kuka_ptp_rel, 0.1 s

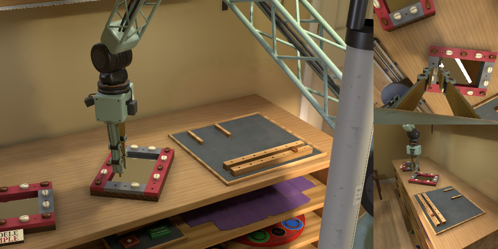R joints -17 49 96 -1 36 -32, 819 241 882, -1 -2 -100, 77 -64 1, 17. Torso joints 159. Camera -496 745 1681, 79 -44 -43, -48 -88 1

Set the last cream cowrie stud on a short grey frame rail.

PTP_REL {A1 -0.56, A2 0.30, A3 -0.32, A4 -0.70, A5 0.00, A6 0.34}
GRIP(11.8)
